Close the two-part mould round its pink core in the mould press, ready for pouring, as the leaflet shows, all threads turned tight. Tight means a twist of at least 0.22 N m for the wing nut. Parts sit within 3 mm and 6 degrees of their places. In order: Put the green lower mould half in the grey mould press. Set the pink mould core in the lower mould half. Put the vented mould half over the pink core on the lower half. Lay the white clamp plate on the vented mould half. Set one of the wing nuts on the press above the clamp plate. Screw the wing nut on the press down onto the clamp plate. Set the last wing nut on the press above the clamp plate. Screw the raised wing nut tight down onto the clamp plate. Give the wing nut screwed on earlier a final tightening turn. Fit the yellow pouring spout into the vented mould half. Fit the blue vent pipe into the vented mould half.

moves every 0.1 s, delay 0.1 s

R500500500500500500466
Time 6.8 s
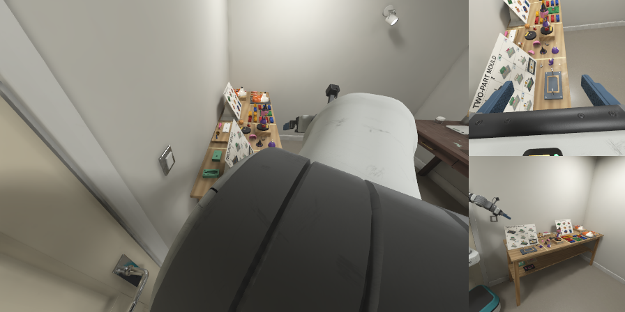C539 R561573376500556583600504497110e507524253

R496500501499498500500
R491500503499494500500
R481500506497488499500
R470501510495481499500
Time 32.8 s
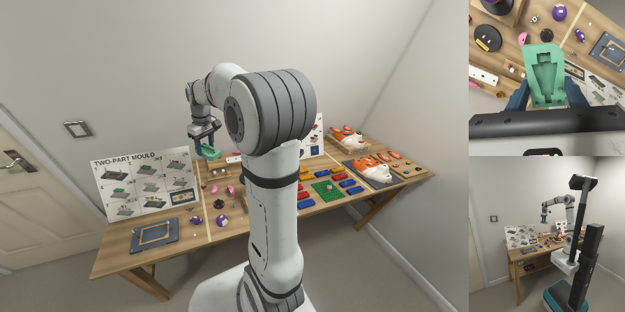C539 R470602380500600500435500424054e509525298

hold
hold
hold
hold
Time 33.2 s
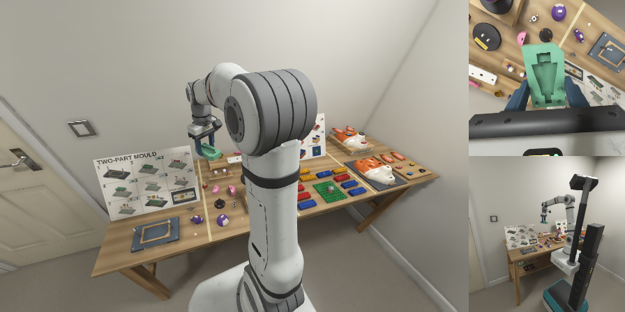C539 R470602381500600500435500424054e509525298

hold
hold
R495503496500499500500 B500500500
R489508491500498500500
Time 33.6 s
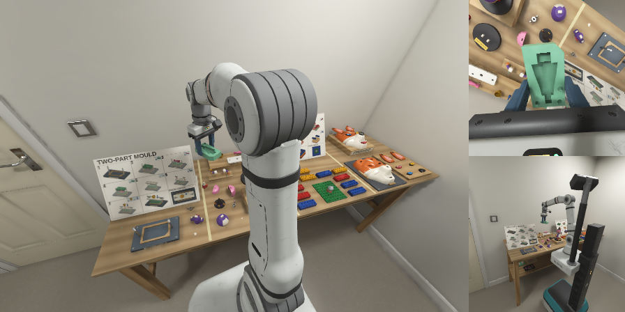C539 R470602380500600500435500424054e509525298

R479515481500496500500
R472522477500496500500
R465528473500495500500
R462529468500495500500
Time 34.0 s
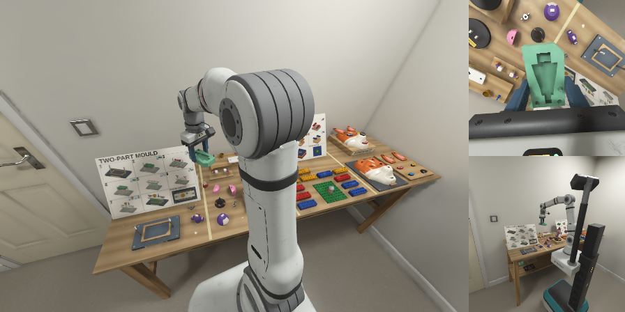C539 R462608374500600500438500421054e508524296

R461531466500493500500
R461532468500490500500
R461533468499486500500
R461533467499482501500
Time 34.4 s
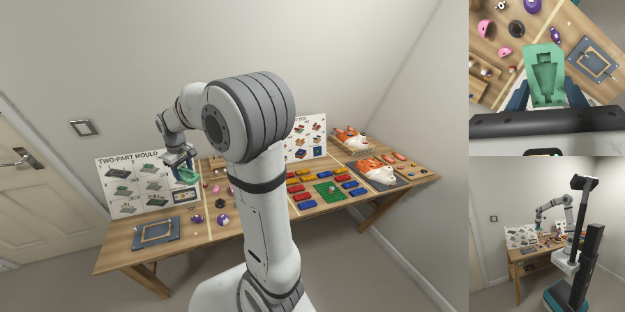C539 R446621361500600500447501415054e502525295

R461533466500476501500
R461533467500472501500
R462534467500470500500
R463536468500470500500
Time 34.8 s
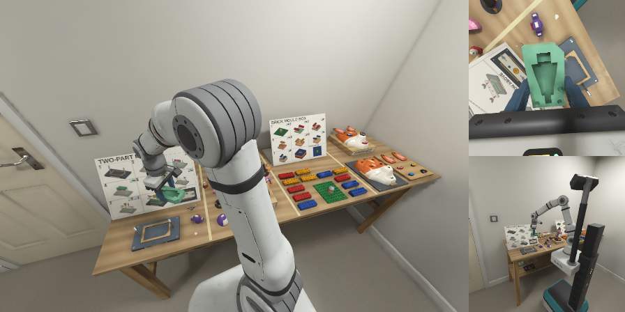C539 R429635348500600500476500403054e492528297

R465538469500471500500
R468541471500474501500
R477545479500482501500
R486547488500491500500
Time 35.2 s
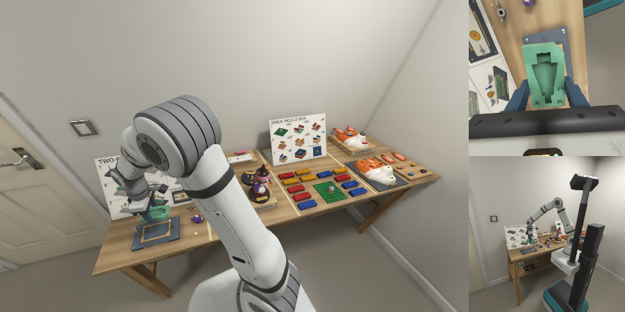C539 R415652335500600500517500401054e478534298

R494540495500496500500
R498530499
R501517500
R501509500
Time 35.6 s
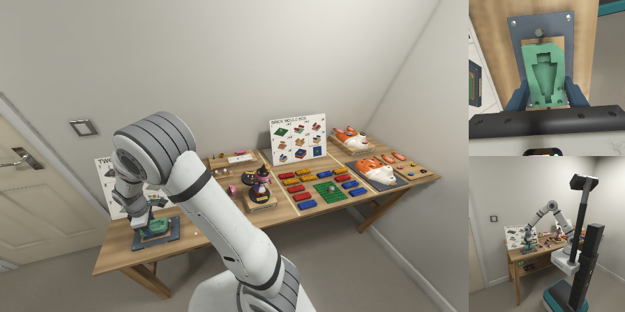C539 R411668331500600500526500404054e467542301

R500503500
hold
hold
R499500500
R498501500
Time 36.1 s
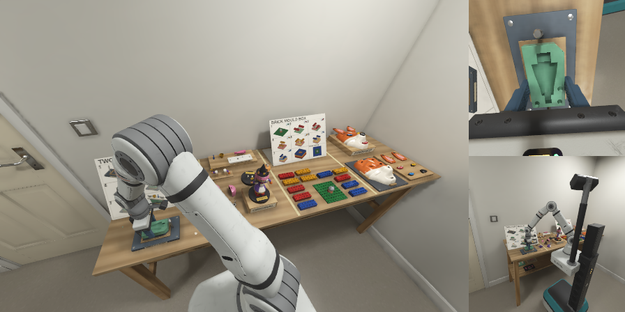C539 R411671331500600500526500403054e466543302

R498504500
R498506500
R498508500
R499508500
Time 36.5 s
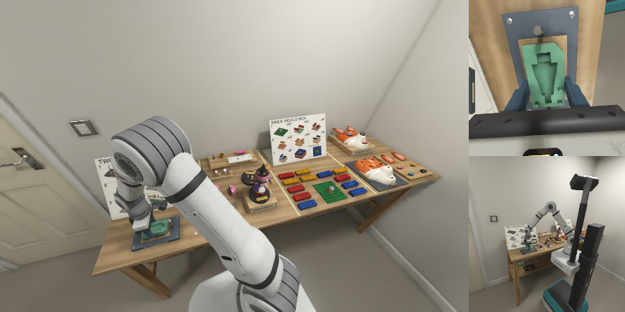C539 R410673331500600500526500403054e464544302

R500506500
R501503500
R500501500
hold
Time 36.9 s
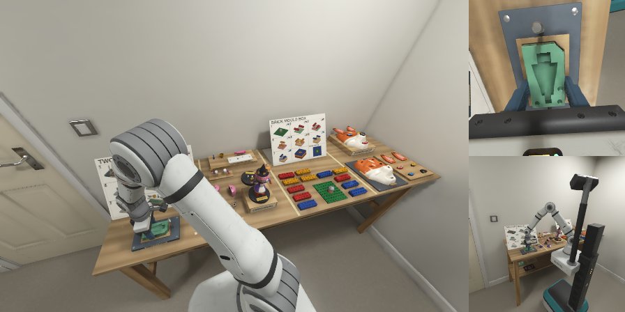C539 R410676331500600500526500403054e463545303

R500500500
hold
R500500500500500500540
R500500500500500500540
R500500500500500500540
R500500500500500500540
hold
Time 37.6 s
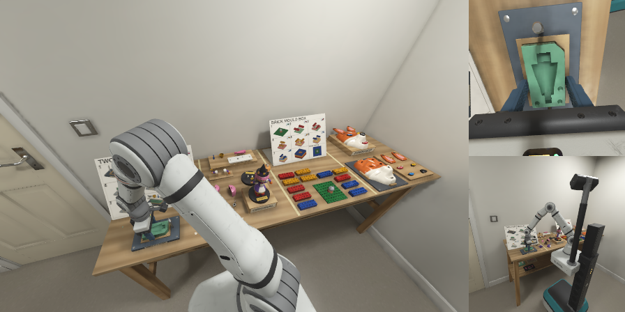C539 R410676331500600500526500403066e463545303

hold
hold
hold
hold
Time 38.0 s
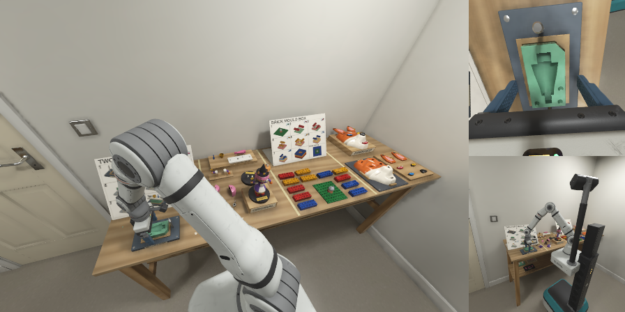C539 R410676331500600500526500403097e463545303

R500497500
R501493500
R506483500500501501500
R514474501500504501500
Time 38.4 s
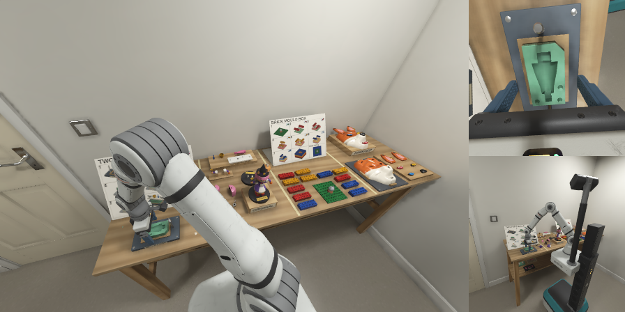C539 R410674331500600500526500403097e464545303

R527466509501514503500
R538464517501526504500
R543467526500538506500
R544472532499545506500
